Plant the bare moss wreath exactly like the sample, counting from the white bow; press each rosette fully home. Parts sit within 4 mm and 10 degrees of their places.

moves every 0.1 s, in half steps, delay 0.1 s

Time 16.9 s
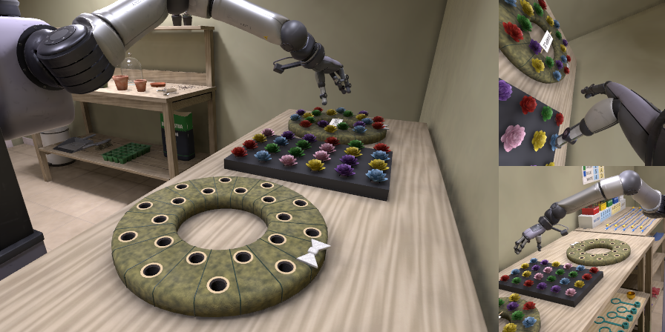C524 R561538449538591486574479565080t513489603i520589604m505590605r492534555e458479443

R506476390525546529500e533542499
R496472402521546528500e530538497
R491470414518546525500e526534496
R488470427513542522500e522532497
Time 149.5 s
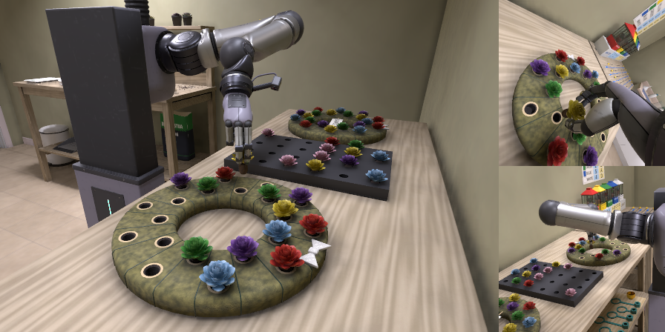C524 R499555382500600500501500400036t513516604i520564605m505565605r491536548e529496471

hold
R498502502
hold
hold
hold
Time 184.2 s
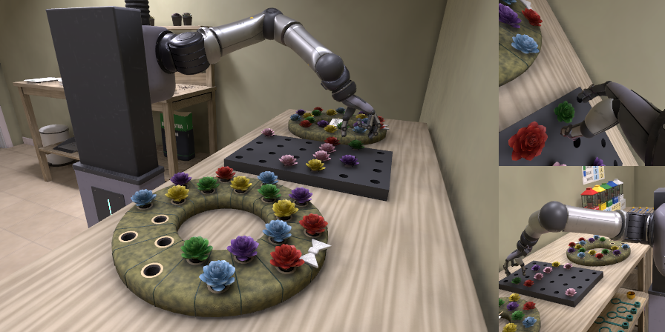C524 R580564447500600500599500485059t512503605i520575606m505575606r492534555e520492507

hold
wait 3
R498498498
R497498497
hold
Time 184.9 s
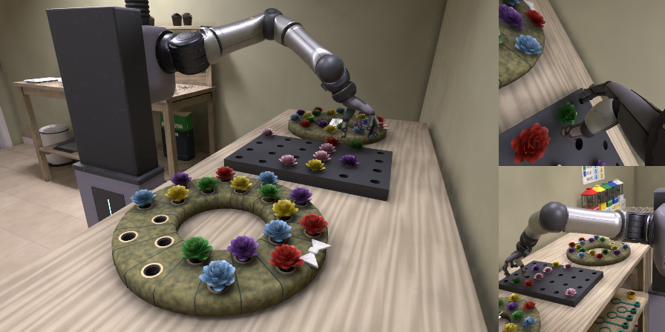C524 R580565448500600500599500487059t512503605i520575606m505575606r492534555e520492507

hold
hold
R498516502t500503500i500499500m500496500e504516501
R498532502t500504500i500498500m500495500
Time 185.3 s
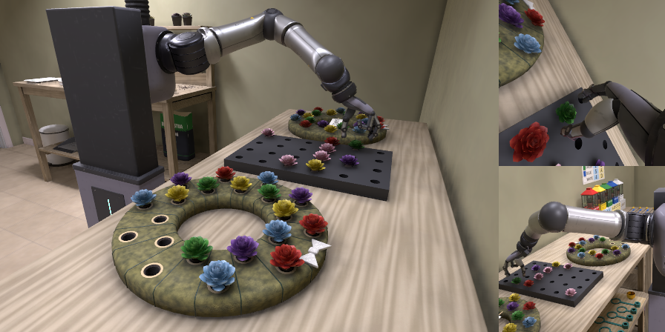C524 R580565448500600500599500487059t512503605i520575606m505575606r492534555e520492506

R498536502m500495500
R500526502t500504500i500498500m500495500
R498514500t500504500i500498500m500495500
Rm500495500
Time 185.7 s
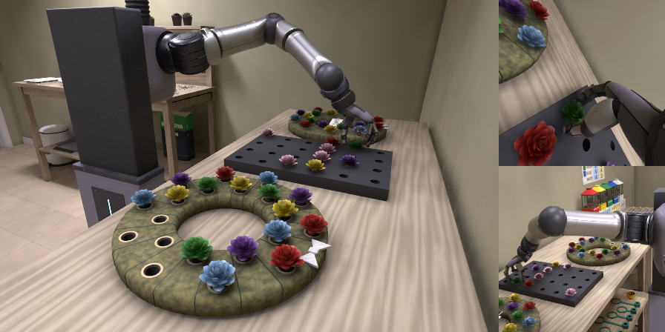C524 R580571448500600500599500487050t513508605i520573606m505569606r492534555e521495506

Rt500504500i500497500m500494500
Rt500504500m501500500
Rt500499500
Ri500497499
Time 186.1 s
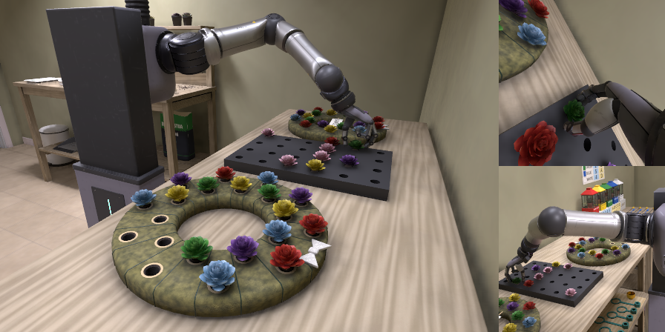C524 R580571448500600500599500487045t513511605i520570606m505567606r492534555e522496506

Ri500496500
R498496500i500495500
R498482500i500495500
R498462500t500504499i500499499m499497499
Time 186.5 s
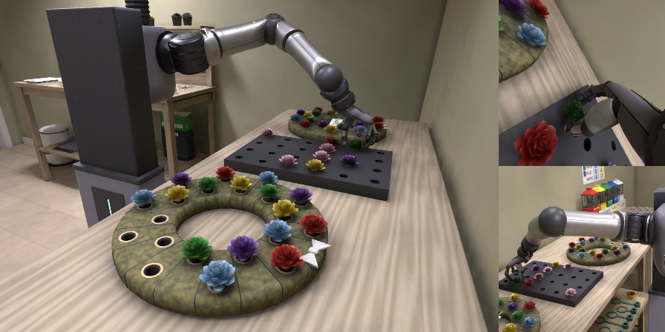C524 R580571448500600500599500487045t513509605i520567606m506567606r492534555e522496506

R495436495500502500500t501509499i500498499m499496499r500500498
R490418484500504500500
R475410454500512500500i500496500m500496499r500500497
R460416423500522500500t500507500m500495499e501474479
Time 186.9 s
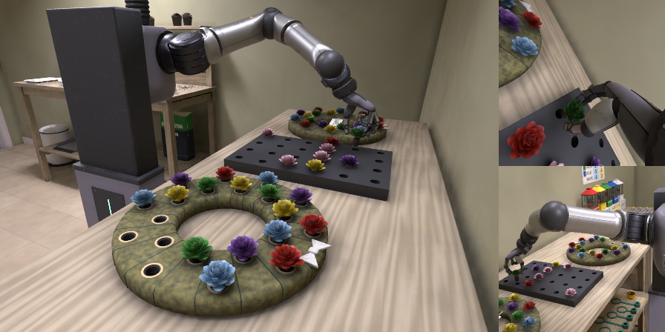C524 R579560447500600500599500485041t513512604i520566605m505566605r492534554e520492507

R440440388500532500500i500495500r500500498e514486460
R425466367500538500500r500500498e523496446
R413486360500540500500e528502432
R405496360500540500500t500506500i499498500m500497500r500500498e528508426
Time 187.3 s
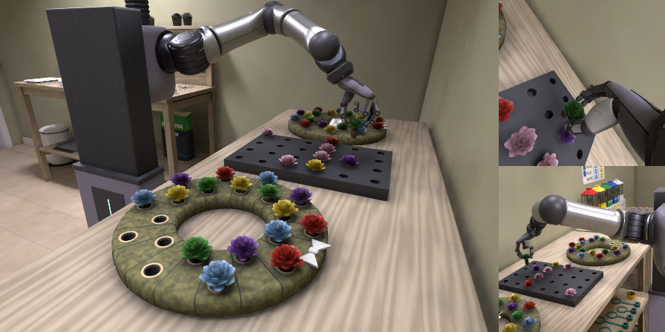C524 R569551428500600500594500467039t513512605i520564605m505564605r492534551e521488501

R397498363498540500500r500501498
R392500368498542500500t500506499
R387498374498542500500t500508499i500495499m500495499
R380498379500542500500r500501499
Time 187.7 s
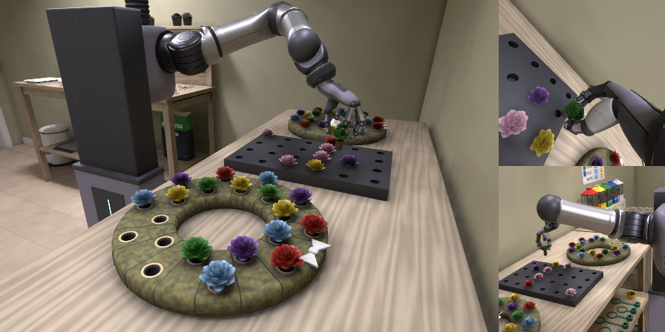C524 R552551404500600500584500445039t513513605i519565605m505564605r492535549e526489488

R374498387500542500500t499506499
R369500392500542500500t499507499
R365500399498542500500
R360498405498540500500
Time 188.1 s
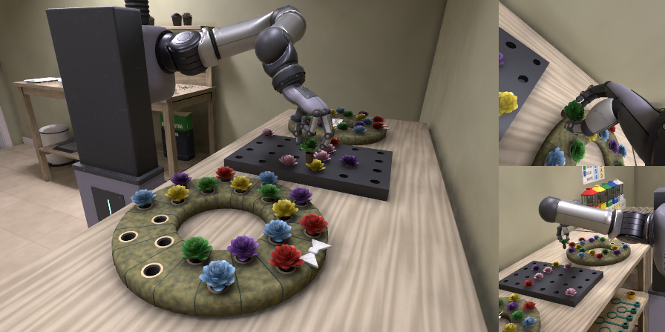C524 R531551384500600500568500426037t512513605i520563605m505563605r492536548e528493473

R355498414498542500500t501507499
R351498421500542500500
R348502428500542500500
R346506434500540500500t500504499i500498500m500497499
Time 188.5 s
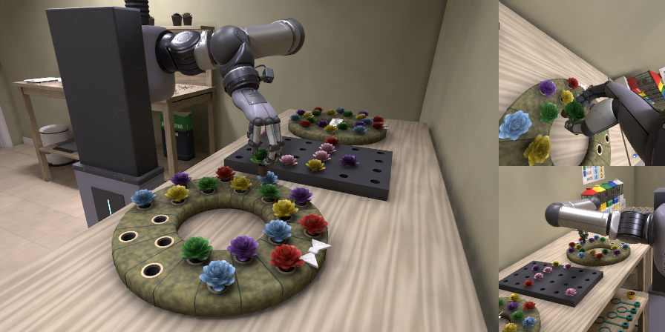C524 R506551369500600500547500412036t512514604i520563605m505563605r492536548e527502455

R348512442498540500500t500505499r500500501
R352518451498538500500
R369518464498534500500t500505500
R389516474498528500500
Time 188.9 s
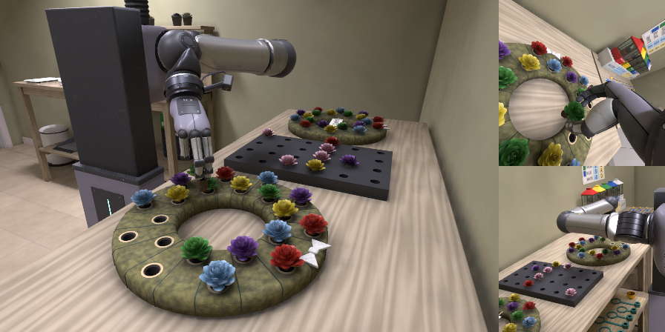C524 R480553358500600500525500403036t512514604i520563605m505563605r492536549e520514438

R416508482498520500500
R440504489500514500500
R466504495500508500500
R485506499
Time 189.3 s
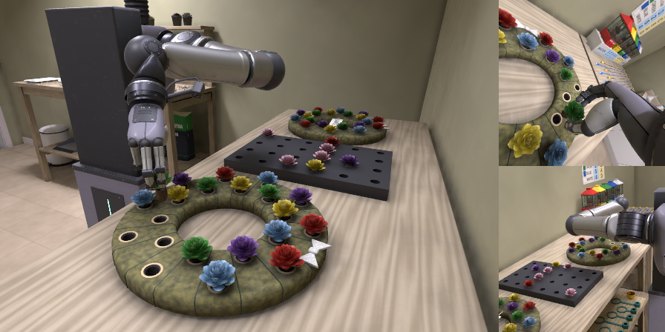C524 R466555355500600500514500401036t512514605i520563605m505563605r492536549e513520429

R497506503
hold
hold
hold
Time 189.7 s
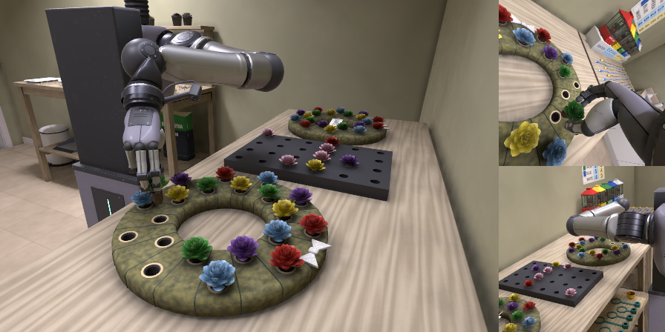C524 R465556355500600500513500401036t512514605i520563605m505563605r492536549e512521428

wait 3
R501498504
hold
hold
R499498504
hold
hold
R498516502
R498534500
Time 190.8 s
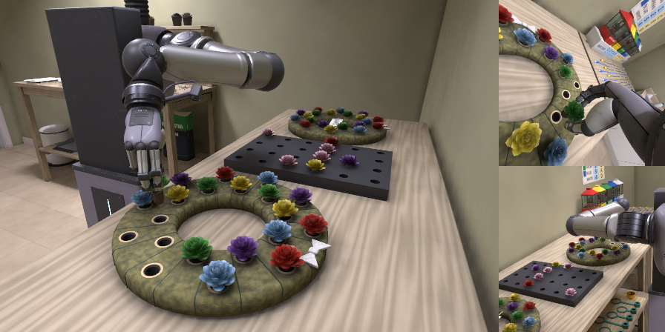C524 R465556355500600500513500401036t512514605i520563605m505563605r492536549e512521429

R498548500
R498550500
R498546502
R498538502
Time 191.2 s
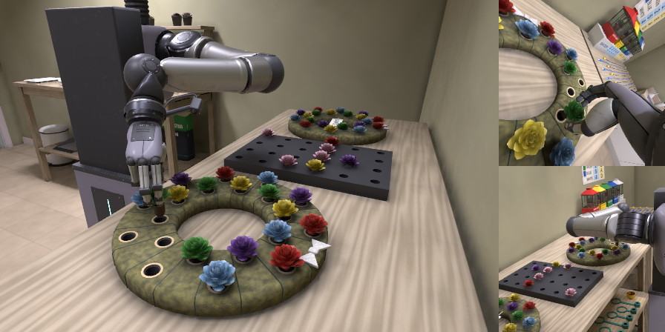C524 R465563355500600500513500401037t512513605i520563605m505563605r492536549e512522429

R498528502
R498520502
hold
Rt501507499i499497500r500499501
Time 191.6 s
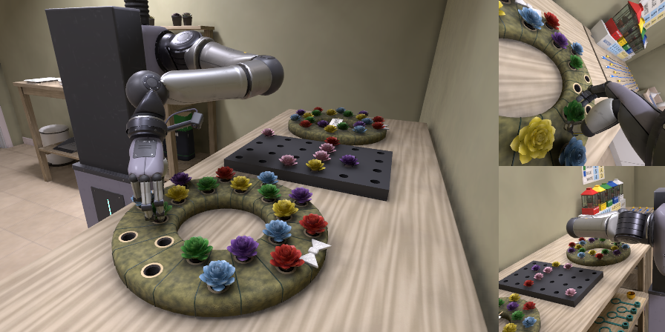C524 R465569354500600500513500401040t512512605i520564605m505564605r492536549e512523429

Rt501508499
Rt501509499
Rt501510499i499495499m500495499r500501499
Rt500508499i499496499m500496499r500501499
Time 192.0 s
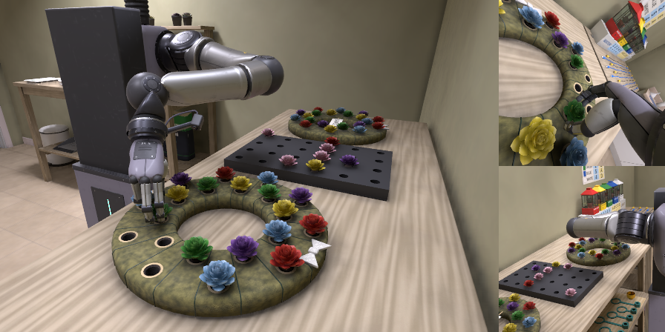C524 R465569354500600500513500401041t513511605i520565606m505565605r492535550e512523429

Rt500503500i500499500m500498500r500500499
R499498504t500499500i500501500m500501500r500499501
R499496504t500498500i500502500m500502500
Rt500497500i500503500m500503500
R498494502t500496500i500504500m500504500
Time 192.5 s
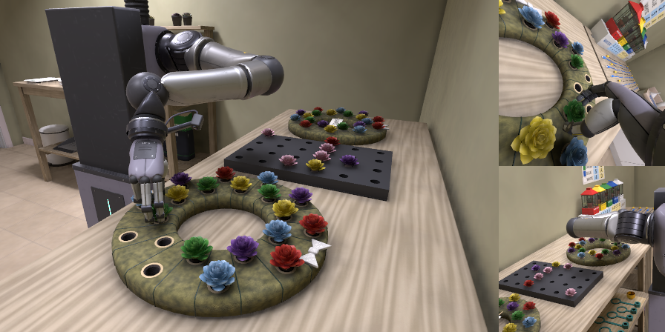C524 R465569355500600500513500401045t513509604i520567605m505567605r492535550e512523429

R498490502t500494500i500508500m500508500r500500502
R500480502r500499504
R500468502i500504500
R509450504500498500500t500499500r500500503
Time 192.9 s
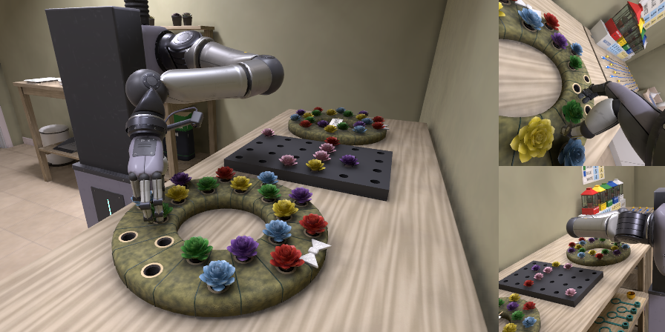C524 R465568355500600500513500401058t513504605i520575605m505574605r492534553e512523429

R520436508500496500500r500500502
R549432518500488500500
R580438529500482500500
R614458542500474500500
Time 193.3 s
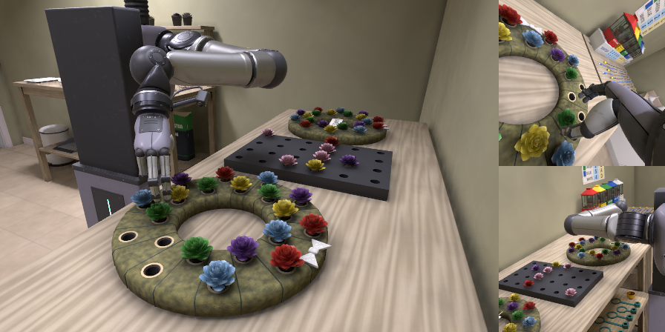C524 R470558356500600500517500401059t513503605i520575605m505575605r492534555e514519430

R637476553500468500500
R648490563500464500500
R647494571500464500500
R645496580500464500500
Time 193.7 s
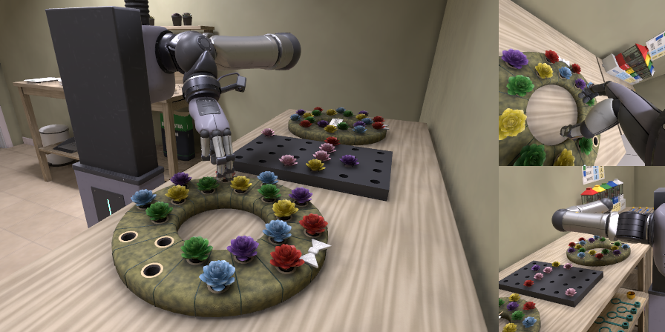C524 R490554363500600500532500405059t513503605i520575605m505575605r492534555e523510444

R641498589500464500500e524432614
R637498596500464500500e513436612
R632498603500464500500e505444612
R625496609500464500500
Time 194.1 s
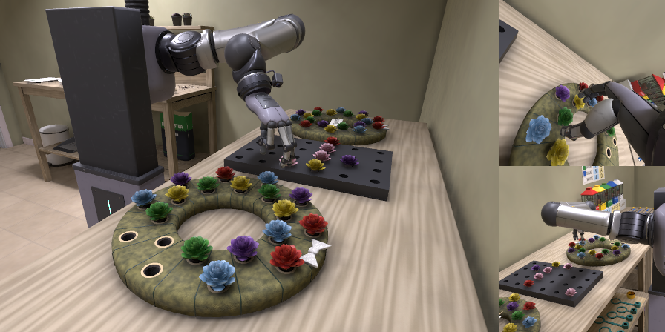C524 R518554380500600499554500416059t513503605i520575605m505575605r492534555e528499464

R619498617500464500500
R612498624502464500500
R605498630502462500500
R596498636502462500500
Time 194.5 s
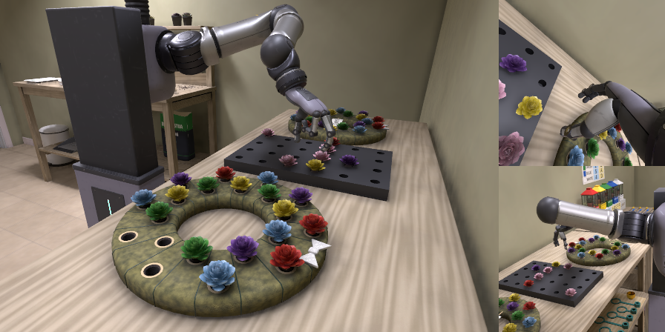C524 R539554400500600500571500429059t513503605i520575605m505575605r492534555e527492483

R589500640500464498500
R580508644500464498500
R572520646500464500500e458500594
R561534642502466500500e459510583
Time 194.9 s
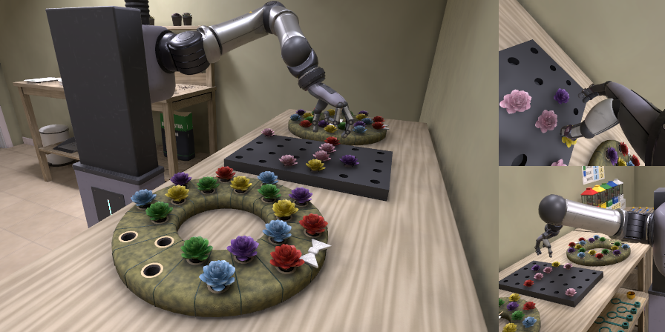C524 R554554424500600499584499446059t513503605i520575605m505575605r492534555e521488501

R551544634500468500500
R537544619502474500500
R527536603500478500500
R518522578502482500500
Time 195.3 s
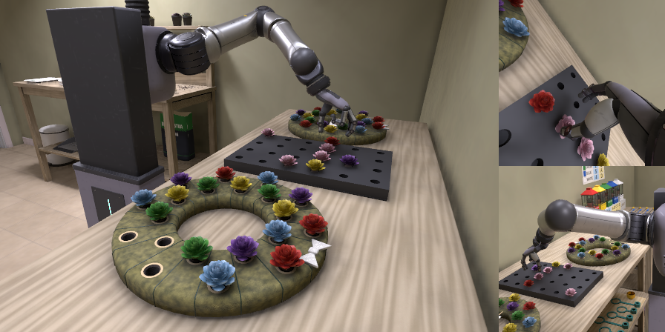C524 R563562446500600499593500462059t513503605i520575605m505575605r492534555e514490515

R511510557500486500500
R505506532
R501506514
hold
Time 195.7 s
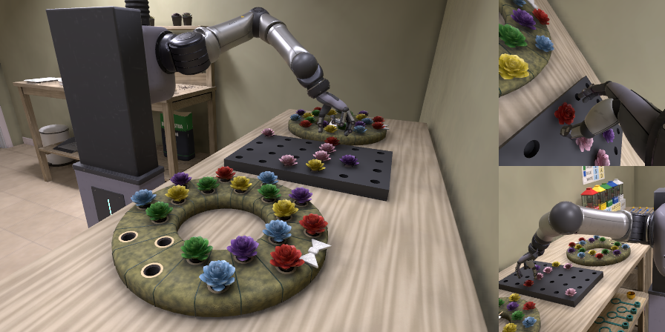C524 R565564456500600499595500470059t513503605i520575605m505575605r492534555e510490520

R500502500
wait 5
R496498499
hold
hold
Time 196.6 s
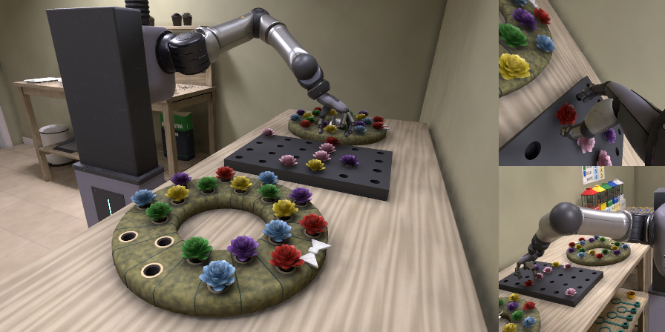C524 R565565456500600499595500470059t513503605i520575605m505575605r492534555e510491520

R498498498
hold
hold
R498520500t500504500i500496500m500496500
R496540501t500505500m500495500
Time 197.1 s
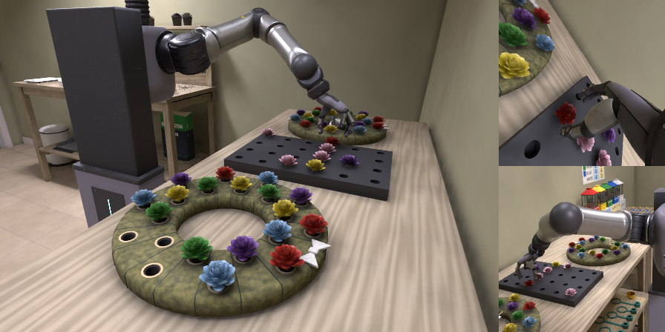C524 R565565455500600499595500470059t513503605i520575605m505575605r492534555e510491520

R496540501t500505500i500496500m500495500
R498524500t500505500i500495500m500495500
Rt500504500m500495500
Rt500504500i500495500m500495500
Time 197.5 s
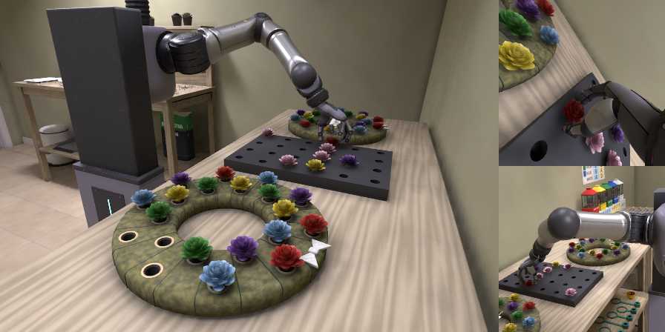C524 R565571455500600499595500470047t513509605i520569605m505569605r492534555e512494520

Rt499504500i500495500m500495500
Rt499499500i500495500m500499500
Rt500503500i500499500m500499500
R496496501t501508499i499498499m500497499r500500498
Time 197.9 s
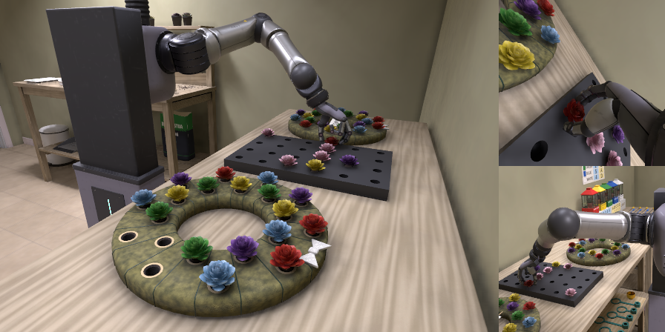C524 R565571455500600499595500470043t512510605i520565606m505566605r492534555e512495520

R496482501
R498464498t501508499i499496499m500496499r500500497
R497438495m500496499
R494420483500504500500r500500498
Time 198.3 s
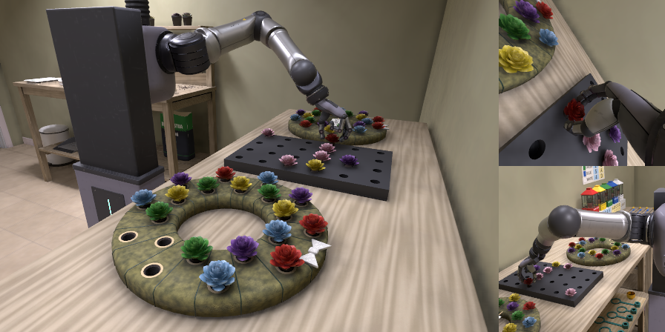C524 R565568455500600499595500470040t513513604i520566605m505565605r492534553e511493520

R486412454500512500500i500496500r500500498
R478416421500520500500e511464465
R464438385500528500500r500500498e532480443
R454464361500532500500e549496427
